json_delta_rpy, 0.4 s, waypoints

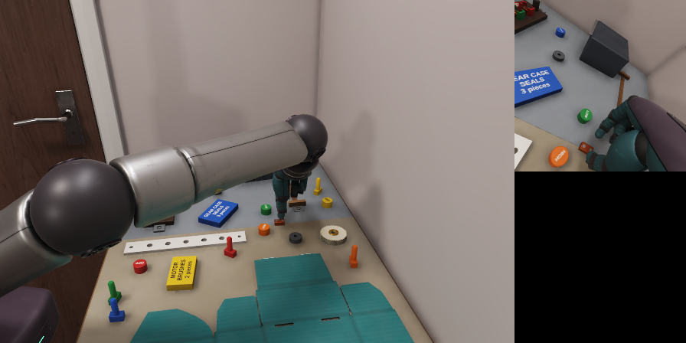R 522 408 40, -6 0 -100, -20 98 1, 10, tips 15 29 125, 15 65 126, 6 43 74, -10 40 66, -22 39 60. Base. Camera 605 -289 483, -16 88 -45, 99 17 -3

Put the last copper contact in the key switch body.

{"arm": {"position": {"x": -1.4, "y": -1.2, "z": -26.0}, "rotation": {"roll": -0.1, "pitch": 0.1, "yaw": -0.5}, "grip": 0.11, "thumb": {"thumb_x": -0.2, "thumb_y": -0.5, "thumb_z": 0.0}, "index": {"index_x": -0.2, "index_y": -1.1, "index_z": 0.0}, "middle": {"middle_x": 0.0, "middle_y": 0.1, "middle_z": 0.2}, "ring": {"ring_x": -0.3, "ring_y": 0.1, "ring_z": -0.4}, "little": {"little_x": 0.2, "little_y": 0.0, "little_z": 0.0}}, "base": {"forward": -0.1, "left": 0.1, "turn_left": 0.0}}
